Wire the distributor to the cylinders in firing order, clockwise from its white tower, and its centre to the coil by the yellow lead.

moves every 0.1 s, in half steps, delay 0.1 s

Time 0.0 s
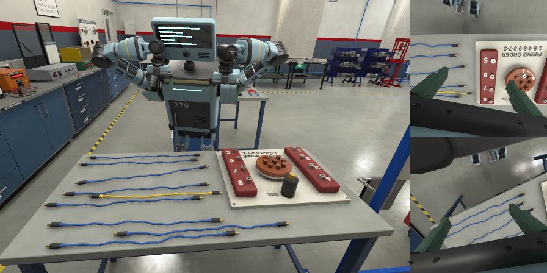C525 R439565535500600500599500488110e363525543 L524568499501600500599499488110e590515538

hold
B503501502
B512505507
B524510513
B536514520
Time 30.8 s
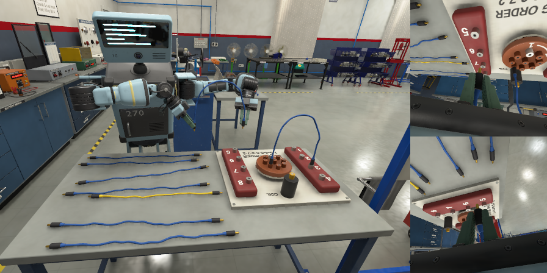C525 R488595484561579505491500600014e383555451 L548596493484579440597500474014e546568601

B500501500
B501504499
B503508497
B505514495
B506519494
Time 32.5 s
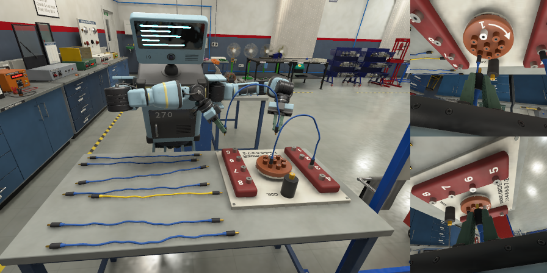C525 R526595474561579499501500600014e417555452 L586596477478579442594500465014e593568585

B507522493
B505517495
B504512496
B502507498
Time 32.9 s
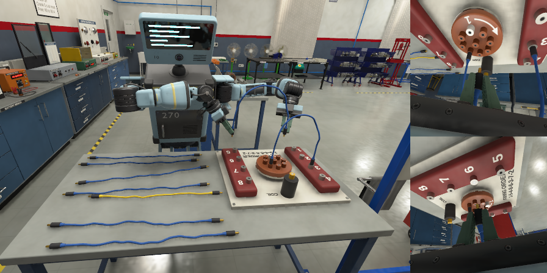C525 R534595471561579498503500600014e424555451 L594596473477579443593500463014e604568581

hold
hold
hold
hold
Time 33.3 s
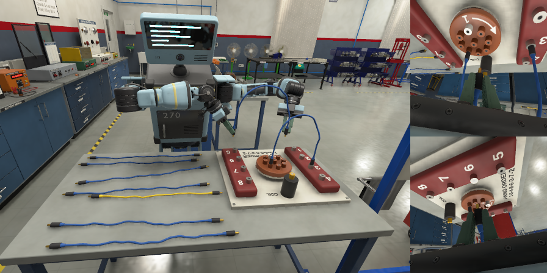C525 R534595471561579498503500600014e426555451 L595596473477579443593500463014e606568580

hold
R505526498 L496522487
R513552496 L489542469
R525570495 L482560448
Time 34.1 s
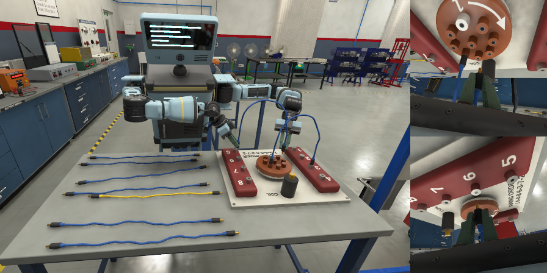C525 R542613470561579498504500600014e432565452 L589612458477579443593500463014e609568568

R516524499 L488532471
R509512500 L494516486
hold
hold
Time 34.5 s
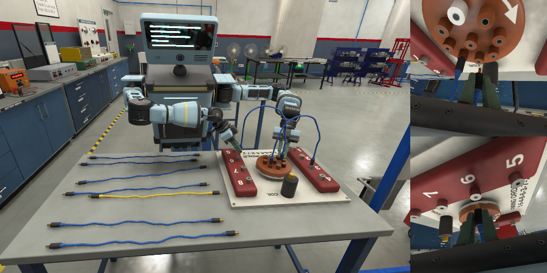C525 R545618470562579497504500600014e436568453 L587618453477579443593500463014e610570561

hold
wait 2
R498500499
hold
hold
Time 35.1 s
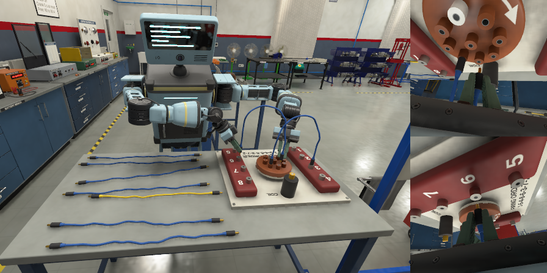C525 R545617470562579497504500600014e436568453 L587618453477579443593500463014e610570561

hold
R497504501 L494506499
R495510502 L491510500
R495512502 L494512499
R497510501 L498510499
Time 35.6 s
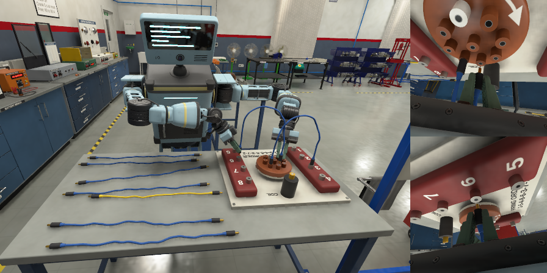C525 R544618470562579497504500600014e435569453 L586619453477579443593500463014e611570560

R500506500 L500506500
hold
hold
R503504499 L500504500
R503510499 L500510500
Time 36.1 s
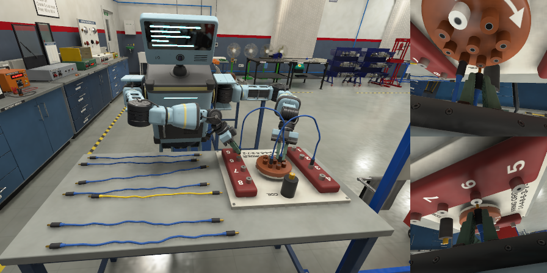C525 R544620470562579497504500600014e435570453 L586620453477579443593500463014e611570560

R502512501 L502512501
R500512500 L502514501
R500518500 L499518502
R500526500 L500524500503500499500
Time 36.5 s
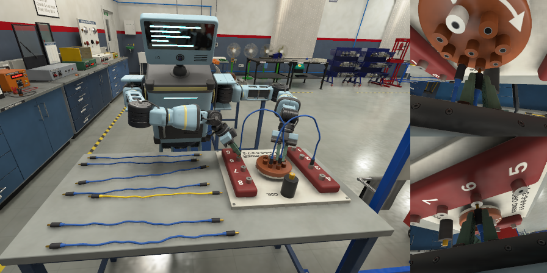C525 R544622470562579497504500600014e435571453 L586623453477579442593500463014e611570560

R502536501500500504500 L500530500
R502534501502500505500 L500532500504500500500
R502532501 L500530500
R502524501502498505500
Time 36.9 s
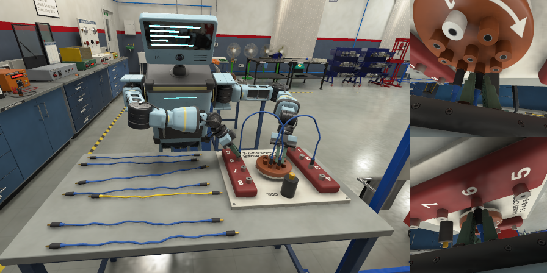C525 R544625470562578497504501600014e435573453 L586625453478578442593499463014e611570560

L500524500507502499500
hold
hold
R502516501e505496503 L500516500
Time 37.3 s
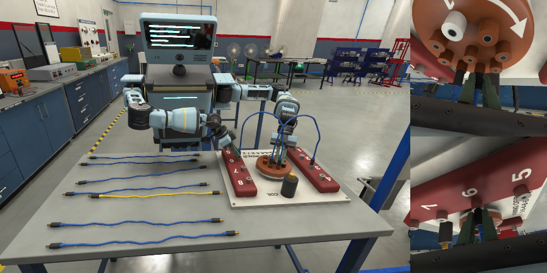C525 R544625470562578497504500600014e435573453 L586625453477578442593499463014e611570560

R500508500501500503500e504494502 L503510499504500500500
R500502500 L503504499
R500498500 L503500499
R500496500 L503498499
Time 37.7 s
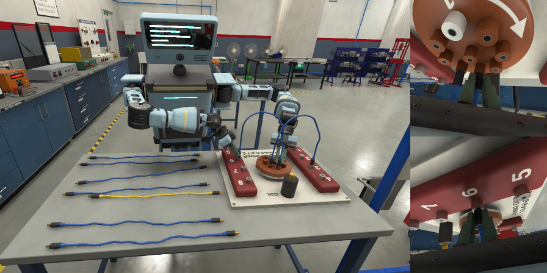C525 R544625470562578497504500600014e435572453 L586625453477578442593500463014e611570560

L503498499500500500500
hold
hold
R498498499501500498510 L503500499500500500510
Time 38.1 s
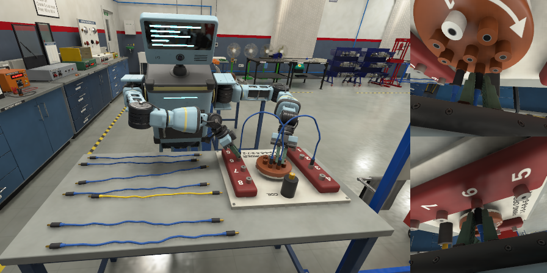C525 R544625470561579498504500600014e436572453 L586625453476579443593501462014e611570559

hold
R500500500500500500500
L500502500
hold
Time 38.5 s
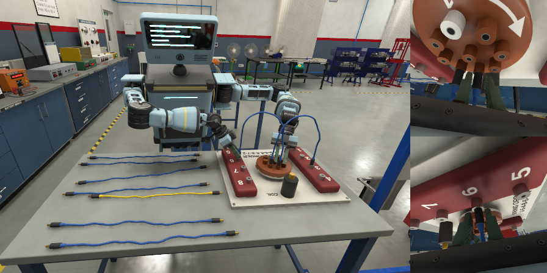C525 R544624470562579498504500600024e435572453 L586625452476579443593501462024e611570559

R498500499 L501498503
R491488500 L504482513
R482474500 L512462529
R474460502 L517432545
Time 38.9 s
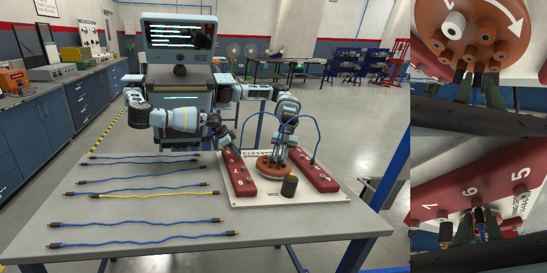C525 R543624470561579498504500600024e435571453 L587624453476579443593501462024e610570561

R471452503 L520408553e489492557
R472452501 L519386550e489500553
R478456500 L516374544500500500500
R482464500 L512366533
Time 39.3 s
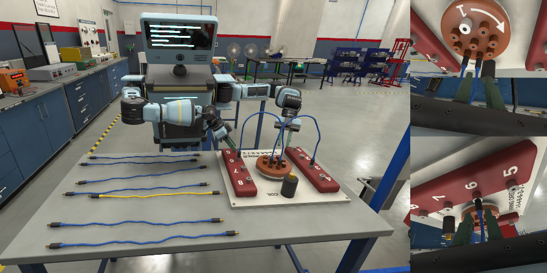C525 R538615470561579498504500600024e429566451 L590609462477579443593500463024e608568572

R487470500 L510364525
R489476499e489480499 L506362519
R493478501 L504362513
R496482500 L503364508
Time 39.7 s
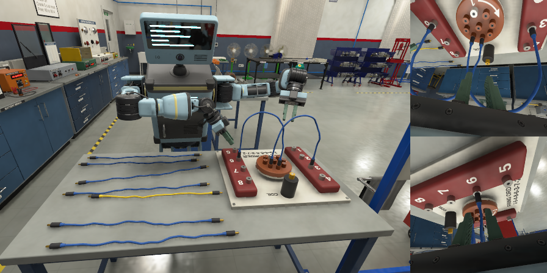C525 R534607470561579498504500600024e426562450 L593576470477579443593500463024e609567571

R496486500 L502368505
R498488499 L499384502
R500492500 L498408499499500502500
L498446499
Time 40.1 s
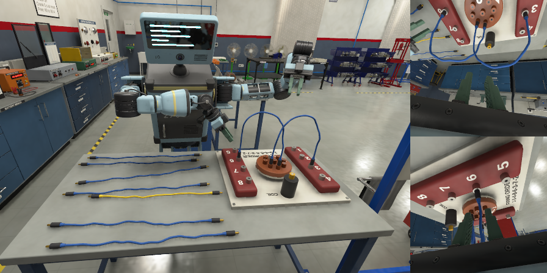C525 R533604470561579498504500600024e425560450 L594548471478579443593499463024e611563554

L500482500500500500500
R500500500
hold
hold
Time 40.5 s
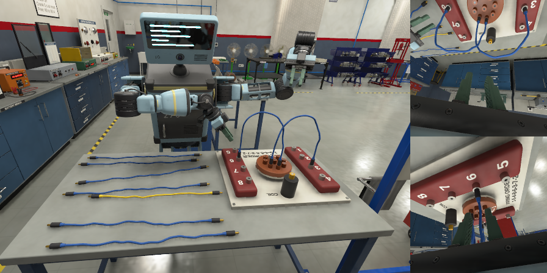C525 R534603471561579498504500600024e425559450 L594541471477579443593500463024e611561548

hold
hold
L499502497
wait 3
B499499501
B497494505
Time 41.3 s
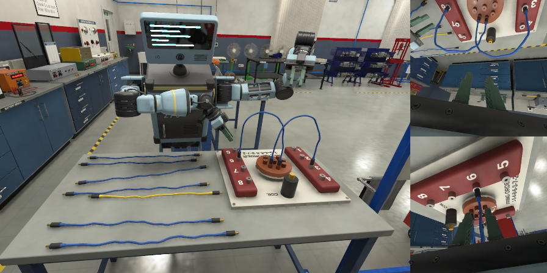C525 R533603470561579498504500600024e425559450 L594542471477579443593500463024e611561548

L499498502 B492487513
B489482519
B489482519
B493488513
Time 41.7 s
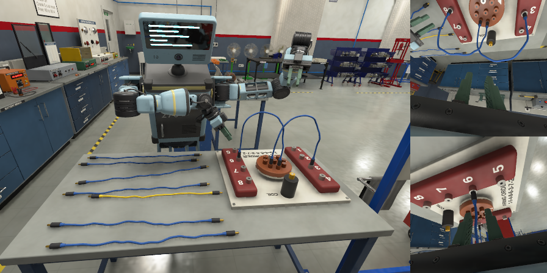C525 R531603475561579500500500600024e423559451 L592542477479579442594500466024e606561554

hold
hold
hold
hold
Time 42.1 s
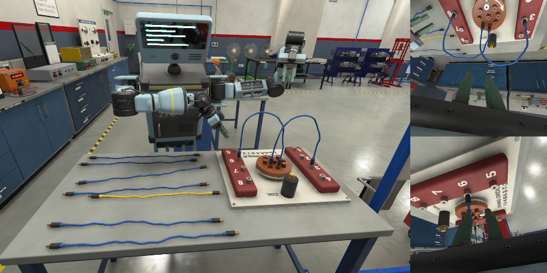C525 R530603478561579501498500600024e422559451 L590542482481579442595500468024e602561559

hold
hold
hold
hold
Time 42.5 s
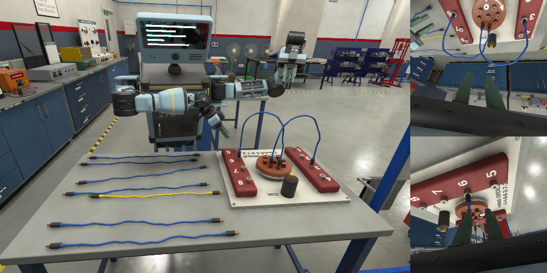C525 R530603478561579501498500600024e423559451 L589541482481579442595500468024e603561559

hold
hold
R467506494503500511500 L470512489505506496500
R430514487507498522503 L436526476512514490503
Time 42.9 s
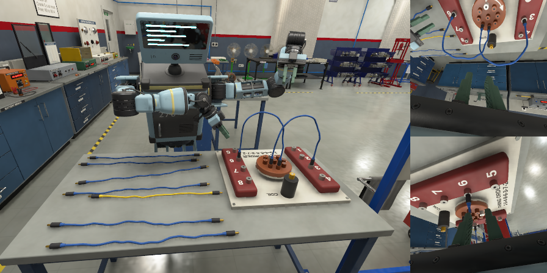C525 R530603478561579501498500600024e423559451 L590541482481579442595500468024e603561559

R395518473508498529500 L404540464516522486500
R374520464508498533500e424490486 L389548458520524483500
R360520457504496536500e413484489 L383558456522526480500
R357520455501496537500e409486493 L385562456523526478500
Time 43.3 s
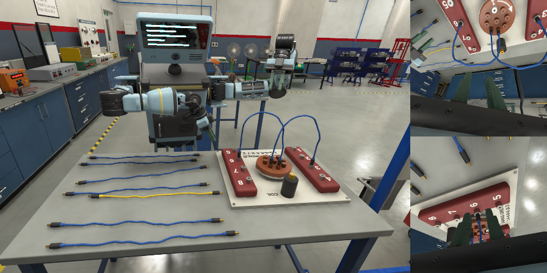C525 R513606474548588505498495600027e410558448 L575548476481585451590496457027e602560548

R353522453500494536500e409492498 L385566456522526475500e473478405
R353522453498490535504e411492503 L388566456520526474504e464464412
R351524452498488535500e410494508 L392568460519524472500e457456413
R353524453499486533504e412498513 L398570463517524471504e446452413
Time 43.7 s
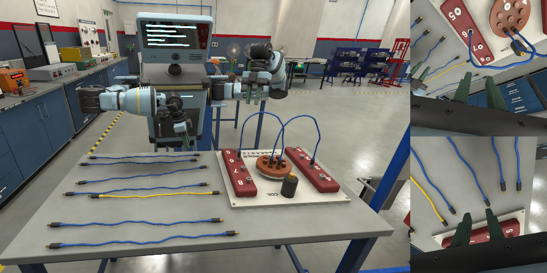C525 R479611463521598507494494600028e390556448 L547563466491595471577488438028e596555528

R353528453499484533500e417500518 L400576462518524469500e433450411
R354530452496484534500e422500520 L406578465519524467500e422454408
R353532453495482536500e428504521 L414584467518522464500e411462407
R354532452497482537503e434506522 L420590468519522463503e399472407
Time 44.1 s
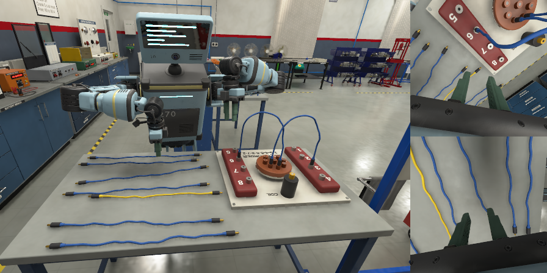C525 R448617452497600506485493599032e372556451 L526579458511598485561482423032e583545508

R355534450499484538500e441508523 L429594468520522461500e388474415
R357538446496486538500e448508523 L439598471518522460500e381490421
R359538443493488539500e458510521 L450600470519522458500e372500429
R360538439491490543500e464512517 L462604469522520457500e369522435
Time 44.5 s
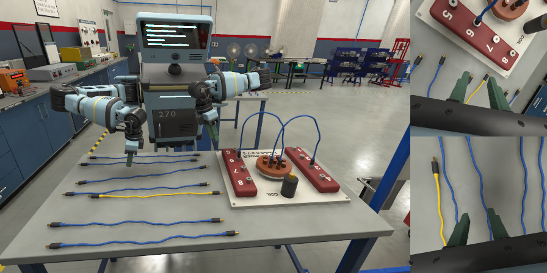C525 R417624442471596503476490596035e359558456 L511599451538592495542478412035e559540489

R360536436488496545500e473512513 L472602467524518458500e374552444
R363536434485500546504e482514509 L481602468526516459504e385576452
R374530435482504544500e488516505 L489594469526514464500e398584466
R385528440478506543500e497518501 L495586475526512471500e413584477
